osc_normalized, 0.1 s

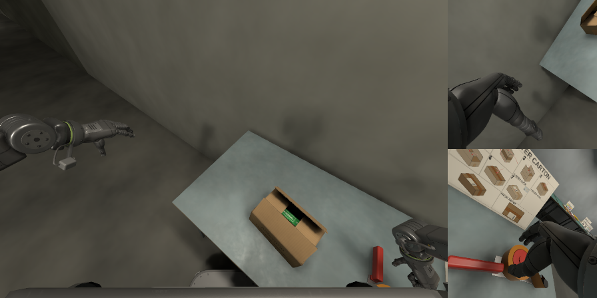R 165 -604 152, -3 -2 -100, -82 -57 4, 50, tips 13 8 105, 20 71 105, 5 71 105, -8 34 56, -18 33 50. L 483 338 441, 30 8 -95, -69 71 -15, 81, tips 13 11 103, 18 -89 104, 3 -90 105, -11 -90 103, -23 -88 86. Base. Head 0 50. Camera 129 -1 836, 64 0 -77, 0 -100 0

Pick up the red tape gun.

[0.052, -0.030, -0.036, 0.005, -0.014, 0.122, -0.23, 0.000, 0.000, 0.000, 0.000, 0.000, 0.000, 0.000, 0.000, 0.000, 0.000, 0.000, 0.000, 0.000, 0.000, 0.000, 0.000, 0.000, 0.000, 0.000, 0.000, 0.000, -1.00, 0.000, 0.000, 0.000, 0.000, 0.000, 0.000, 0.000, 0.000, 0.000, 0.000, 0.000, 0.000, 0.000, 0.000, 0.000, 0.000, 0.000, 0.000, 0.000, 0.000]
